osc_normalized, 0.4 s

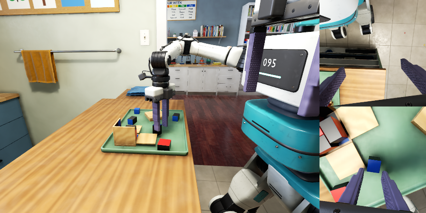R 431 -174 51, 0 0 -100, -71 -71 0, 40. L 262 172 269, 0 0 -100, 0 100 0, 128. Base. Camera 493 442 350, -9 -94 -33, -100 10 -1

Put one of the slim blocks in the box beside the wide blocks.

[0.000, 0.001, -0.034, 0.000, 0.000, 0.000, 0.64, 0.000, 0.000, 0.000, 0.000, 0.000, 0.000, -1.00, 0.000, 0.000, 0.000]
